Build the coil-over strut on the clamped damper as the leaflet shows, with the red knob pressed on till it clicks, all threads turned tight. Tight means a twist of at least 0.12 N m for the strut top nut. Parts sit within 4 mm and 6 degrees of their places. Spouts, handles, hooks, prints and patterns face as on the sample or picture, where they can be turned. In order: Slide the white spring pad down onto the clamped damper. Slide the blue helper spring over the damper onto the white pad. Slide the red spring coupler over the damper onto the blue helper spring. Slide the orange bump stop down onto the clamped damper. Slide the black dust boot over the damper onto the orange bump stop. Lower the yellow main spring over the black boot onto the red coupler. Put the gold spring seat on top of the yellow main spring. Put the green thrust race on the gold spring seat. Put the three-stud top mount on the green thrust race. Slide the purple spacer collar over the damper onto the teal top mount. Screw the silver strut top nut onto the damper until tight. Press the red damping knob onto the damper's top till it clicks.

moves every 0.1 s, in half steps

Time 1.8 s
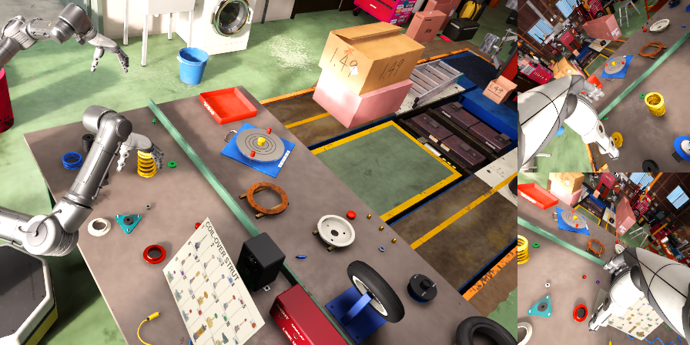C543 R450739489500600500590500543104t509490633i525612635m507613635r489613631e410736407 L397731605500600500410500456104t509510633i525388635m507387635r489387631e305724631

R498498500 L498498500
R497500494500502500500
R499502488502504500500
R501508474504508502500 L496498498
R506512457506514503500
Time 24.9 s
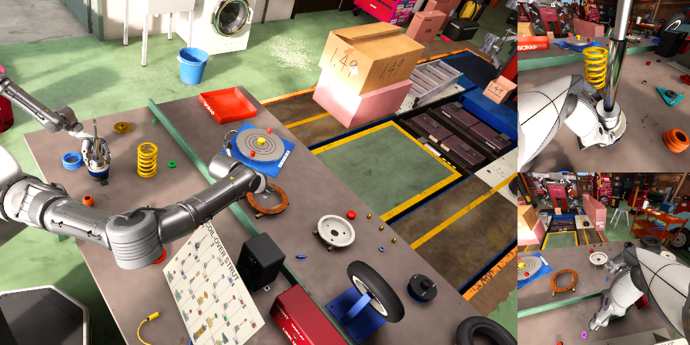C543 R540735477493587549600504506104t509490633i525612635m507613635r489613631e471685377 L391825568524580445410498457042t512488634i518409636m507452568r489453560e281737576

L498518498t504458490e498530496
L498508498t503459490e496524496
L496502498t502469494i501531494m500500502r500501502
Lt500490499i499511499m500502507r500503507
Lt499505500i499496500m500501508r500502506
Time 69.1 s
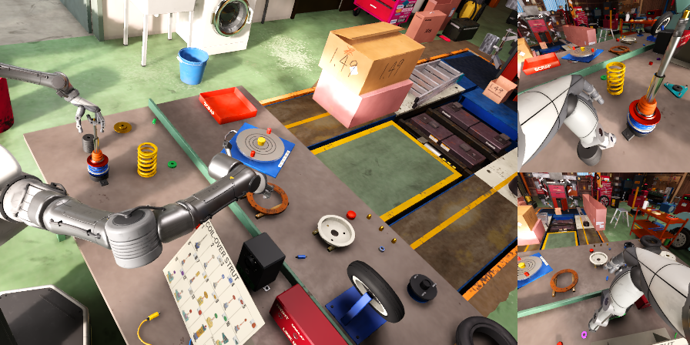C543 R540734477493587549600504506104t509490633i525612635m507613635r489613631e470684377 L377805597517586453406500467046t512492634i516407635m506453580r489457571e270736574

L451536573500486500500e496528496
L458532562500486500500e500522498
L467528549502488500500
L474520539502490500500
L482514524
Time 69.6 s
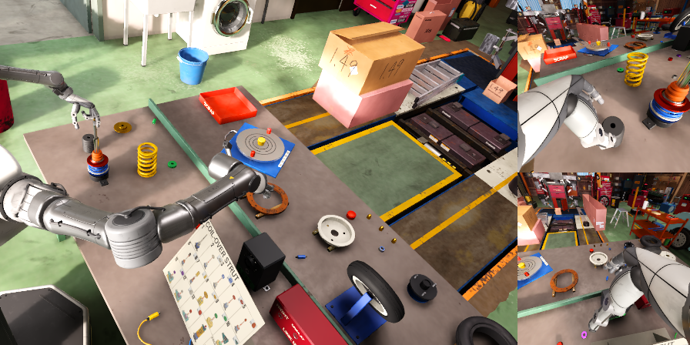C543 R540734477493587549600504506104t509490633i525612635m507613635r489613631e470684377 L368812611522586454409500458046t512492634i516407635m506453580r489457571e269741573

L489508513500496500500
L495504507
hold
hold
L496498498
hold
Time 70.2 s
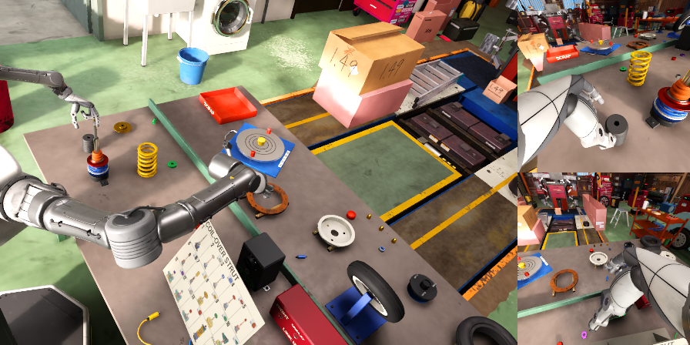C543 R540734477493587549600504506104t509490633i525612635m507613635r489613631e470684377 L368813612522586455410500457046t512492634i516407635m506453580r489457571e269742573

hold
L499506494
L501512490
L504524483
L506534479
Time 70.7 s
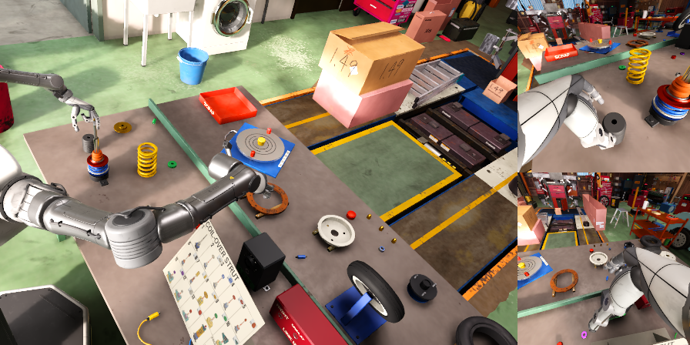C543 R540734477493587549600504506104t509490633i525612635m507613635r489613631e470684377 L368815611522586455410500457046t512492634i516407635m506453580r489457571e269743572

L508542477
L506542479
L504536483
L501526490
L500514496
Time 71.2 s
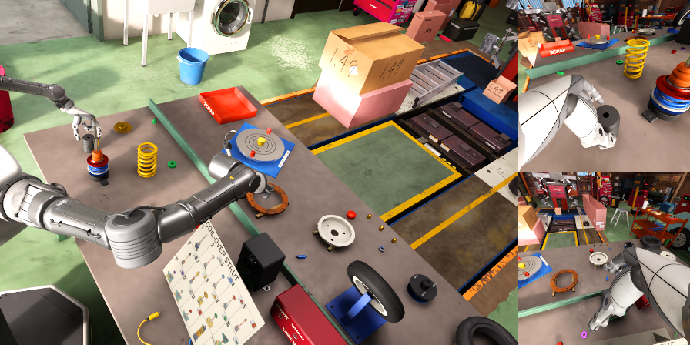C543 R540734477493587549600504506104t509490633i525612635m507613635r489613631e470684377 L370826606522586455410500457046t512492634i516407635m506453580r489457571e270749572

L498508498
L498502498
hold
Lt500497500i500503500
Lt501494500i500506500
Lt502491500i500509500
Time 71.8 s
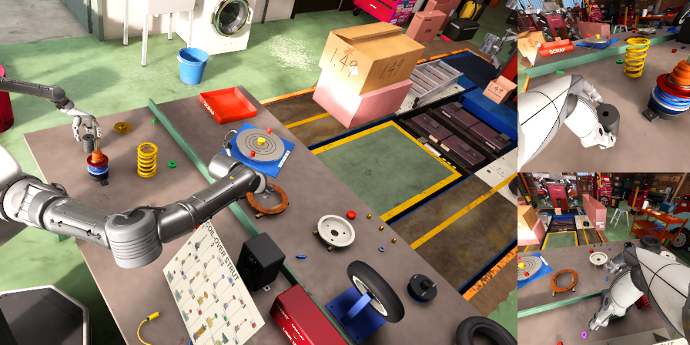C543 R540734477493587549600504506104t509490633i525612635m507613635r489613631e470684377 L370826606522586455410500457042t512489634i516409635m506453580r489457571e270749572

Lt502490500i500511500
Lt502491500i500505500
Lt499499500i500504500
Lt500491499i501512499m501500498r500499498
Lt500483498i502521497m501500496r500500497
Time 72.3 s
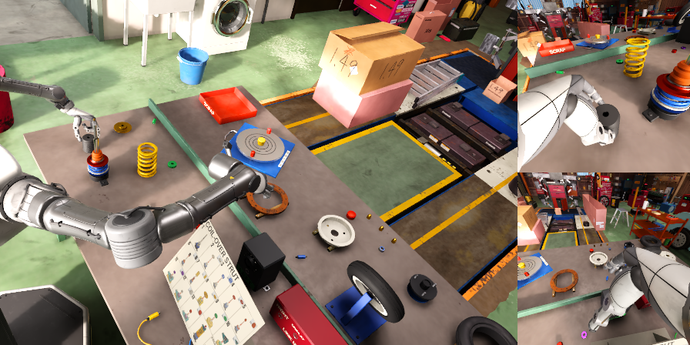C543 R540734477493587549600504506104t509490633i525612635m507613635r489613631e470684377 L370826606522586455410500457034t513485634i516415635m507453579r489456570e270749572

Lt501480497i502521496r500500497
Lt501477496i502522496m500500497r500500497
Lt501477496m500500497r500500497
Lt501477496m500500497r500500497
Lt501477496m500500497r500500497
L498498498t501477496m500500497r500499497
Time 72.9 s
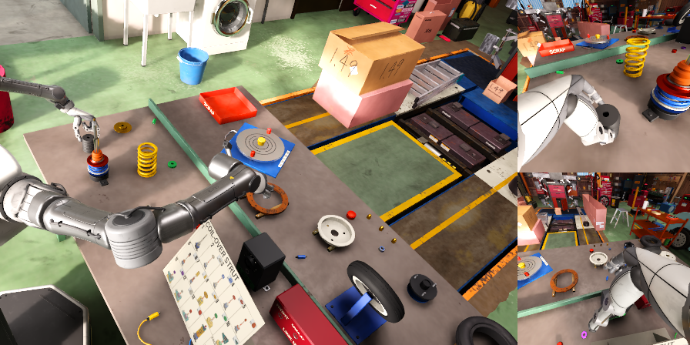C543 R540734477493587549600504506104t509490633i525612635m507613635r489613631e470684377 L370826606522586455410500457033t513484634i516416635m507453573r489457565e270749572

L498492498t501478496m500500497r500499497
L498482498t501478496m500500497r500499497e502484504
L498464496t501477496m500499497r500499498
L497448494t501478496
L501428490500502500500t501478496m500499499r500498499
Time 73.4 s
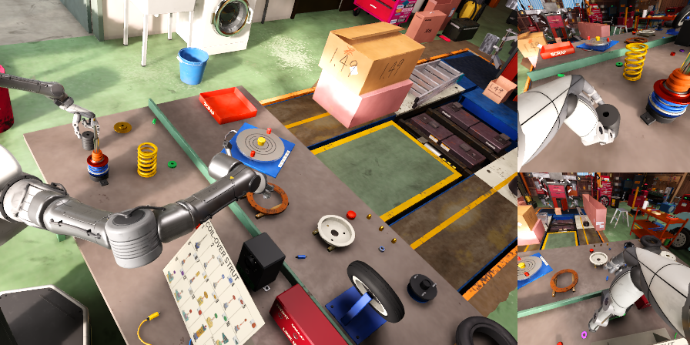C543 R540734477493587549600504506104t509490633i525612635m507613635r489613631e470684377 L370820606522586455410500456034t513484634i516416635m507452568r489455561e269744572

L503412488500504500500t501478496
L502398484500504500500t501478496e488440503
L504388480500506500500t501478496
L508384477500506500500t501478496i503522496
L510386475500506500500t501478496
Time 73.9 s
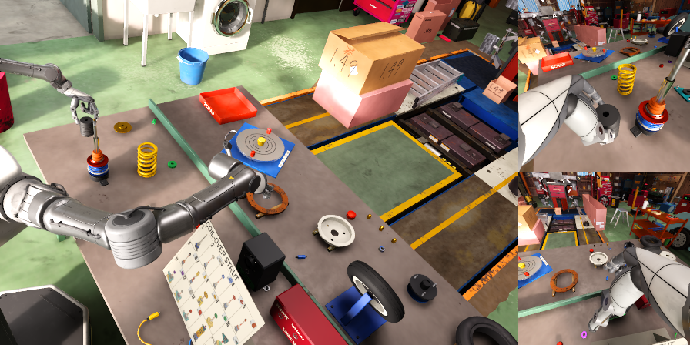C543 R540734477493587549600504506104t509490633i525612635m507613635r489613631e470684377 L372795601520587455408500460034t513484634i516416635m507452568r489453560e264730572

L511388471498508500500t501478496e500446498
Re506502503 L513388469498508500500t501478496e504448498
L517390464498510500500t501478496e508450499
L520392462500510500500t501478496
L524400455500510500500t501478496
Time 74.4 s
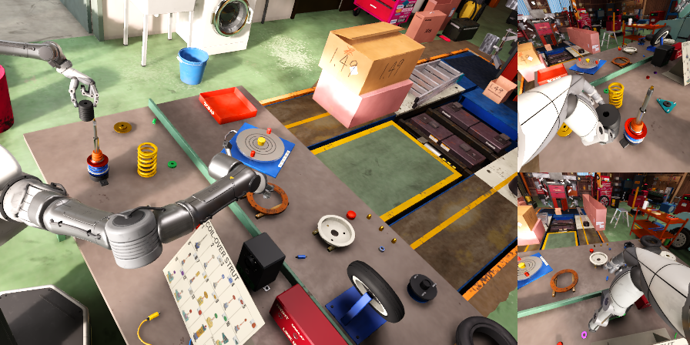C543 R540734477493587549600504506104t509490633i525612635m507613635r489613631e471684377 L376767593517587453406500467034t513484634i517416635m507452568r489453560e264716571

L529402449500510498500t501478496
L534414440498512498500t501478496
L538426434498512500500t501478496e533466505
L540444434498510500500t501478496e533470505
L538460436500510500500t501478496e531478505
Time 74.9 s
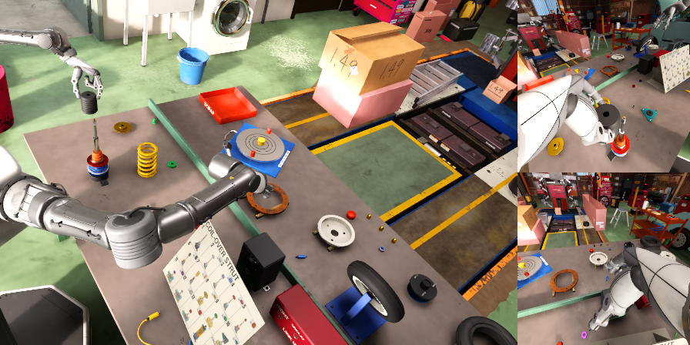C543 R540734477493587549600504506104t509490633i525612635m507613635r489613631e471684377 L385747578512587452403500475034t513484634i517416635m507452568r489453560e270706571

L533478443500510498500t501478496e531490507
L526488453500508498500t501478496
L517496468t501478496
L508500481498502500500t501478496
L501502490t501478496
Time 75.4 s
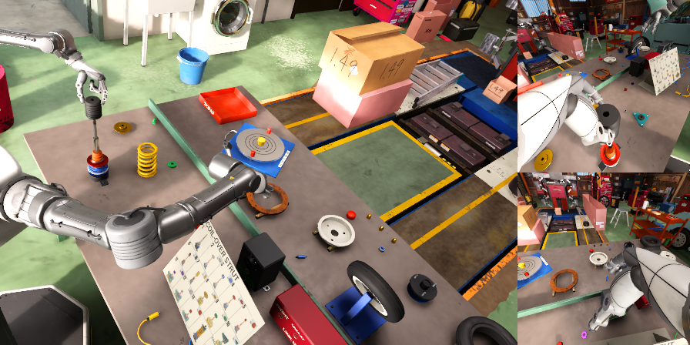C543 R540734477493587549600504506104t509490633i525612635m507613635r489613631e470684377 L392744568509587451402500481034t513484634i517416635m507452568r489453560e275704572

Lt501478496
L498498498t501478496
Lt501478496
L498498498t501478496
Lt501478496
L496500498t501478496
L496510498t501478496
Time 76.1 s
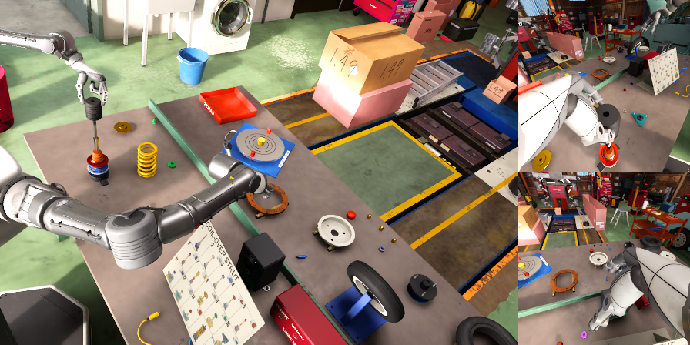C543 R540734477493587549600504506104t509490633i525612635m507613635r489613631e470684377 L392744567509586451402500481034t513484634i517416635m507452568r489453560e275705573

L496524500t501478496
L496546500t502478496
L496566500t502478496
L498576498t502478496e505532508
L498572500t502478496e503528506
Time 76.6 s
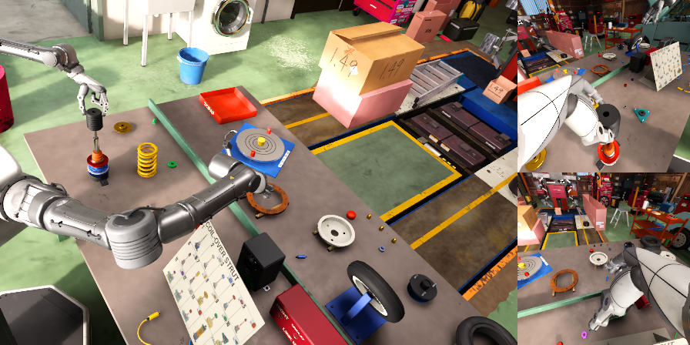C543 R540734477493587549600504506104t509490633i525612635m507613635r489613631e470684377 L392759567509586450402500481034t513484634i517416635m507452568r489453560e275711574

L498554498t502478496
L496538498t502478496
L496526498t502478496
L496526498t502478496
L498532498t502478496
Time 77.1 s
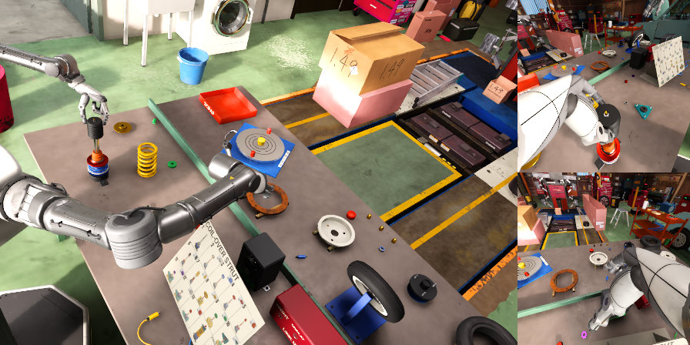C543 R540734477493587549600504506104t509490633i525612635m507613635r489613631e470684377 L392769567509586450402500481034t513484634i517416635m507452568r489453560e275715575

L498544500502500500500t502478496
L498556500t502478496
L498560498t502478497
L496558498t502477497e506528503
L496552500t502477496e508524503
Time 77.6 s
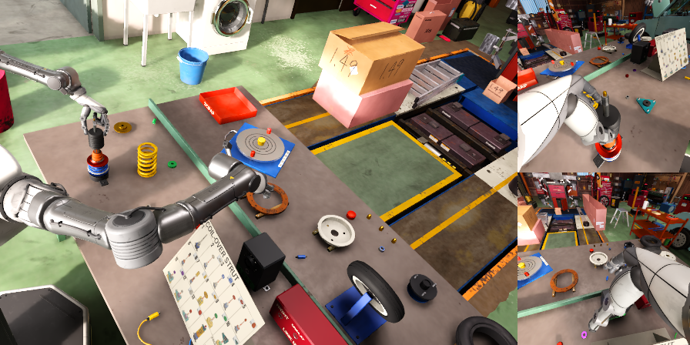C543 R540734477493587549600504506104t509490633i525612635m507613635r489613631e471684377 L392783567509587451402500481034t513484634i517416636m507452568r489453560e276722575

L498540498t502477496e510518503
L498528498t502477496
L498514498t502477496
L498508498t502483497i501516497
Lt500494500i500506500
